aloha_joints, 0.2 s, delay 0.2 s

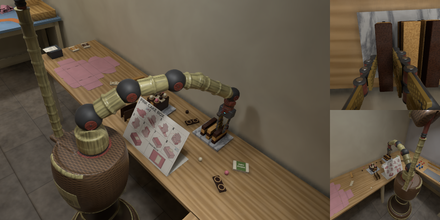R joints 36 59 15 44 0 62 -22, 685 -473 111, -1 0 -100, 24 97 0, 28. Torso joints 312. Base. Camera -511 -721 1222, 66 38 -65, 54 -84 7
[0.626, 1.037, 0.268, 0.762, -0.003, 1.079, -0.384, 0.21, 0.312, 0.000, 0.000, 0.000]

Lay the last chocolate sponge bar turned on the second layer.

[0.627, 1.041, 0.274, 0.762, -0.001, 1.063, -0.385, 0.24, 0.312, 0.000, 0.000, 0.000]
